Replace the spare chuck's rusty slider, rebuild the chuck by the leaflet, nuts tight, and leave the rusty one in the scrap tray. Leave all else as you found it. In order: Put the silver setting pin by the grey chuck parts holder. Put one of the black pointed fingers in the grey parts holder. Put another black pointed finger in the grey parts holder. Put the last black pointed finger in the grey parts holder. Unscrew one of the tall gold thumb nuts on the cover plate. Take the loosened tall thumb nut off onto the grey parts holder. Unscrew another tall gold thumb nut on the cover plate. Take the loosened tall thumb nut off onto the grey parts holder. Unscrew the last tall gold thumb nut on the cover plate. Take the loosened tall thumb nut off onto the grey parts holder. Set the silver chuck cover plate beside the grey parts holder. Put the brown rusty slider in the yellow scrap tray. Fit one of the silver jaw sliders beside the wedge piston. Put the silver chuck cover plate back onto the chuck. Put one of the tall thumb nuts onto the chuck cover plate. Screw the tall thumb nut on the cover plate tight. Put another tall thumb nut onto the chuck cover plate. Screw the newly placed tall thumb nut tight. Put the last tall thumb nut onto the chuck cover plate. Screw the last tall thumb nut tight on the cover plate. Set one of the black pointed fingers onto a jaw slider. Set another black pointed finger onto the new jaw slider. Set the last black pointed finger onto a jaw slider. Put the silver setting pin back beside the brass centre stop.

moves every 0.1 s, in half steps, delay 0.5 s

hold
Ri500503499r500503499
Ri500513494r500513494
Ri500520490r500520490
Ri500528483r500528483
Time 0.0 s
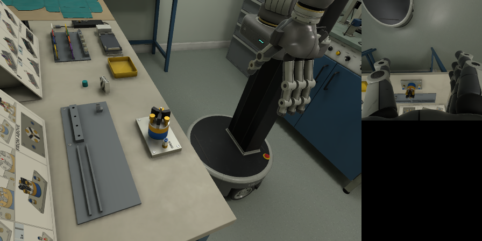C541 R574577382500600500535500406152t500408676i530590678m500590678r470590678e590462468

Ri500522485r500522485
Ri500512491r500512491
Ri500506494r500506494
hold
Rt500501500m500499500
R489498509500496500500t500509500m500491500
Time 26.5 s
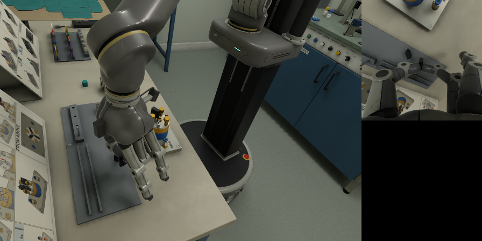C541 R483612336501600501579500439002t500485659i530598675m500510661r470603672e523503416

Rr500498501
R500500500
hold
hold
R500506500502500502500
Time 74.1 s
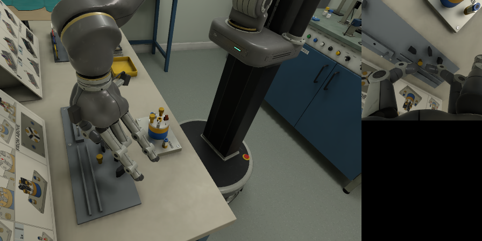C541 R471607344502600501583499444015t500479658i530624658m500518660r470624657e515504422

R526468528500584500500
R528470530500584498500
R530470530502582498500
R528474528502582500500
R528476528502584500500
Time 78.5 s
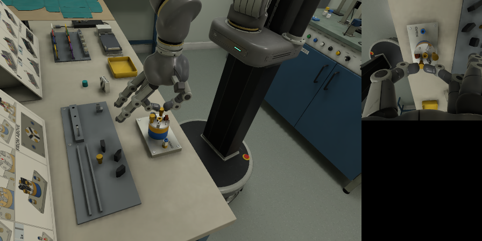C541 R503604376500600500407500462007t500483658i530615665m500514660r470614666e545469436

R500502502500396498500
R500502502500396498500
R500502500500396500500
R500502500500396500500
R500502500500396500500
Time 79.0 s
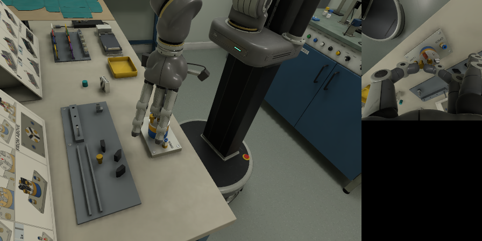C541 R503604376500600500484500401007t500483658i530615665m500514660r470612667e538469441

R500502500500396500500
R500502500500396500500
R500502500500396500500
R500502500500396500500
R500502500500396500500
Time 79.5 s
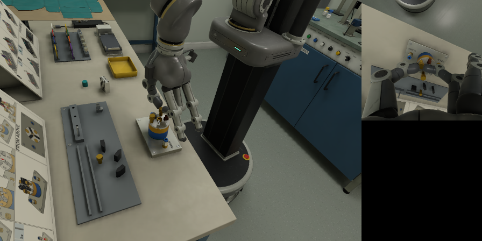C541 R503604376500600500576500435007t500483658i530615665m500513660r470612667e531470446

R500502500500420500500
R500502500500462500500
hold
hold
R500502500500512500500m500496498
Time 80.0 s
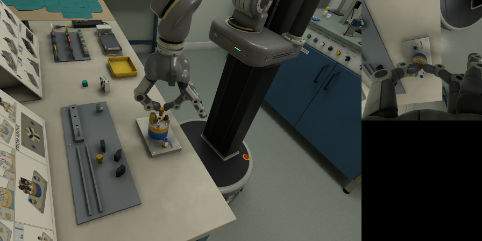C541 R503604377500600500595500530007t500483658i530615665m500513660r470612667e524473451

R500502498500526500500t500501500m500499500
R502502498500560500500t500499500m500501500
R502502498500592500500t500497500m500502500
R500502500502606500500m500503500
R500500500500608500500
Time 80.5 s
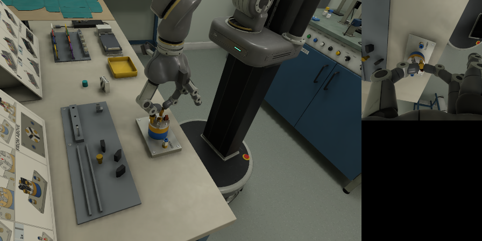C541 R503604377500600500577500563007t500483658i530615665m500513660r470612667e521474453

R500500500500608500500i500501499m500502500r500501499
R500500500500606500500i500505496r500507495
R498500498500606500500i500508494r500509493
R500500500500606500500t500501500i500508494r500509493
R500498500500606500500i500505495r500506495
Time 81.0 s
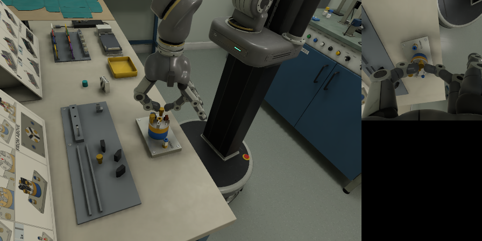C541 R503604377500600500600500504011t500481658i530615665m500515660r470612667e525472449

R500498500500606500500
R498500500500608500500i500502498r500502498
R498500500500606500500
R500500500500606500500
R500500500500606500500r500502498
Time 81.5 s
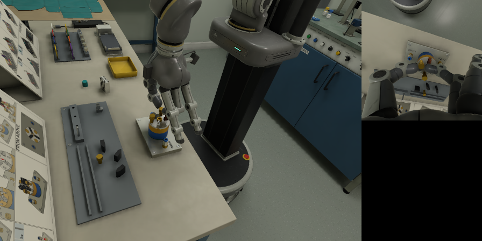C541 R503604376500600500553500415013t500480658i530622660m500517660r470620661e533470445

R498500502500606500500r500503497
R498500502500606500500
R500500502500606500500
R502500500500606500500e534502477
R500500500500606500500
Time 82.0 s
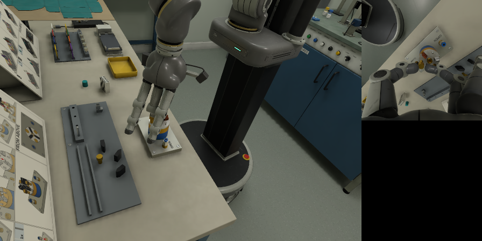C541 R503604376500600500454500411012t500481658i530624657m500517660r470623659e540469440

R500500500500606502500
R500500502502606500500
R502500502500606500500
R500500500500606502500
R500500502500606500500
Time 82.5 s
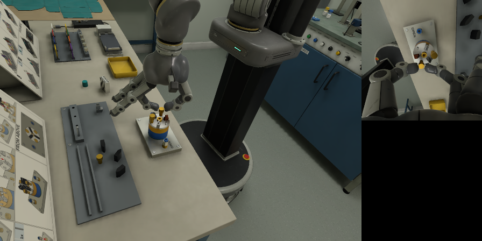C541 R502604377500600500400500495012t500481658i530624657m500517660r470622659e548469435

R502500500500606500500
R502502500500606500500
R502500500500606500500
R500500500502598500500
R500500500502560500500
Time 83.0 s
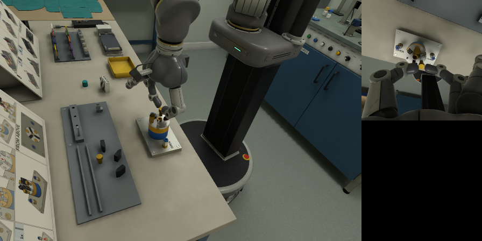C541 R503604377500600500446500584012t500481658i530624657m500517660r470622659e556470429

hold
Rt500499500
hold
R500500500500500500500
hold
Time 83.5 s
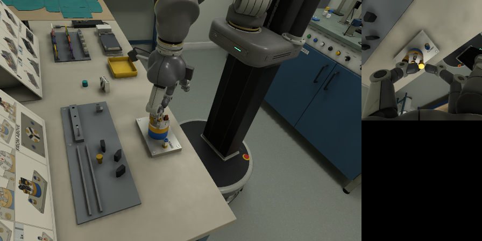C541 R503604377501600500543500590012t500481658i530624657m500517660r470622659e565473423

R498500500500494500500t500505500m500495500r500502498
R498500500500486500500
R500500500500462500500m500495500
R500502502500424500500t500500499m500499499
R500502502500400500500t500501498i500498502m500496497r500502498
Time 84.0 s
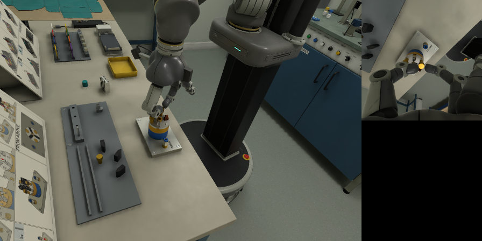C541 R503604377500600500551500586013t500481658i530624657m500517660r470622659e566474422

R500502502500392500500t500502498i500493506m500495497r500499501
R500502500500392500500i500493506r500497502
R500500500500394500500i500492506r500497503
R500500500500394500500i500493505r500497502
R500500500500394498500i500493505r500495504
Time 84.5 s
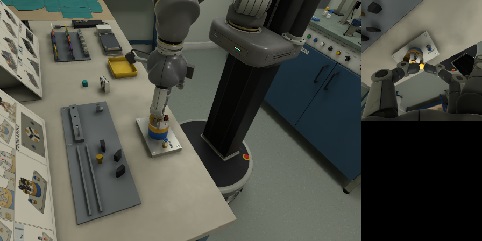C541 R503604377500600500510500600008t500483658i530624657m500514660r470621660e563472424

R500500500500394498500i500493504
R500502500500394500500i500495503r500495503
R500502500500394500500t500503499i500497502r500499501
R500502500500394498500r500499500
R500502500500394498500r500498501
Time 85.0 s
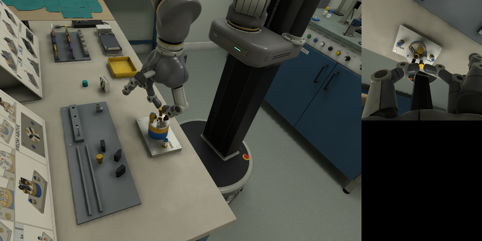C541 R503604377499600500419499558008t500483657i530614665m500514659r470617664e554470431

R500502500498394500500r500499500
R500502500498394500500r500497502
R500502500500394500500
R502502500502394500500
R502502500500394500500
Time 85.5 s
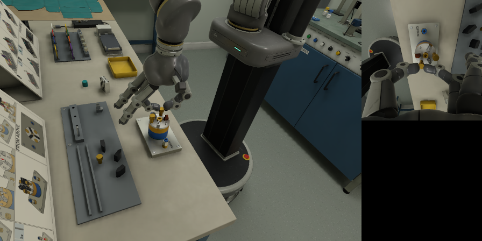C541 R503604376500600500409500459008t500483658i530608669m500514659r470612667e546469436

R502502500500394498500
R502502500500394500500
R502502500500394500500
R500502500500394500500
R500502500500394500500
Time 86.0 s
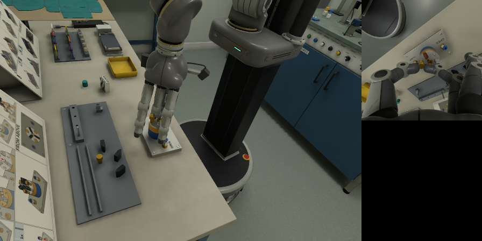C541 R503604376500600500489500401008t500483658i530608669m500514659r470609669e539469441

R500502500500392500500
R500502500502394500500
R500502500502394500500
R500502500500394500500
R500502500500394498500
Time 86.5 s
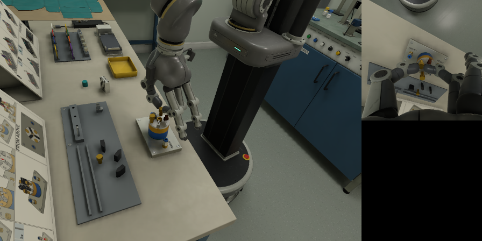C541 R503604376500600500580500441008t500483658i530608669m500514659r470608669e532470446

R500502500500418498500
R500502500500462500500
hold
hold
R500502500500510500500t500502499m500497499
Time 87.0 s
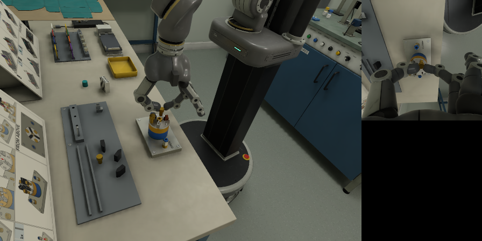C541 R503604377500600500592500540008t500483658i530608669m500514659r470608669e524472450

R500502500500526500500t500501500m500499500
R502502500500560500500t500499500m500501500
R502502500500592500500t500498500m500502500
R500502500500606500500
R500502500500608500500
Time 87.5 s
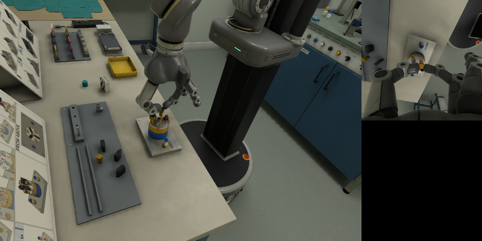C541 R503604377500600500578500562008t500483658i530608669m500514659r470608669e521474452

R500500500500606500500t500499500
R500500500500606500500
R500498498500608500500
R498500498500608500500
R498500500500606500500
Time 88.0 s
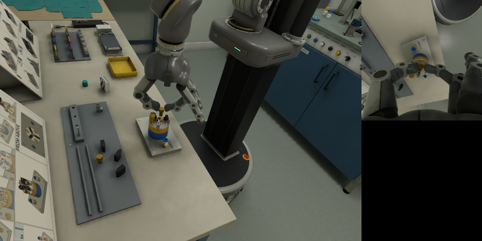C541 R503604376500600500600500493011t500481658i530608669m500516660r470608669e526472449

R500500500500606500500
R500498500500606500500
R498498500500606500500i500505496m500501500r500505496
R498500502500606500500i500507495r500507495
R500500502500606500500i500511492r500511492
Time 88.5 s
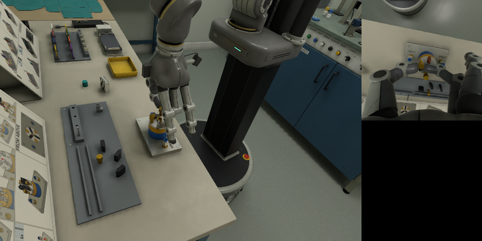C541 R503604376500600500544500410012t500481658i530608669m500516660r470608669e533470444

R500500500500606500500i500509493r500510492
R500500500500606500500i500508494r500508494
R500500500500606500500i500506496r500505496
R500500502500606500500i500504497r500503497
R500500502500606500500
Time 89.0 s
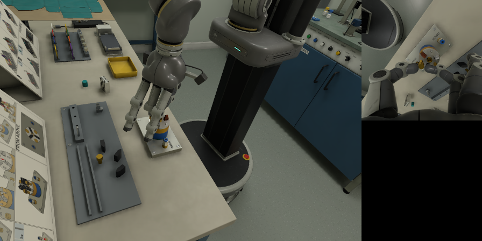C541 R503604376500600500445500417012t500481658i530613666m500516660r470613666e540469440

R500500502500606500500i500501499r500503497
R500500500500606500500i500503497
R502500500500606500500r500505496
R502500500500606500500r500505496
R500500502502606502500
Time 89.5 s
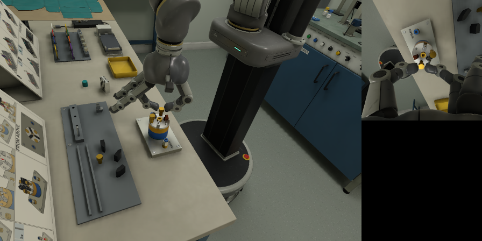C541 R502604377500600500400500506013t500481658i530623658m500517660r470621660e547469435

R500500502502606502500r500501499
R502500500500606500500r500501499
R502500500500606500500i500504496
R500500500500598500500
R500502500500560500500
